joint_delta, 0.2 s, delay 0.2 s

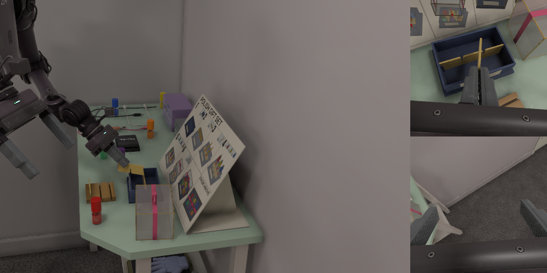R joints 42 126 -47 144 -38 -14 -47, 407 -401 368, 67 -13 -73, -19 -98 0, 110. L joints -10 32 -50 115 33 -46 -161, 425 91 94, 72 -12 -68, -16 -99 0, 2. Torso joints 845. Base. Camera 701 -1079 741, -2 91 -42, 100 5 6

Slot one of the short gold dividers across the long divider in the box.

R500500499500501500499500 L624433363406777429470498 B500500500
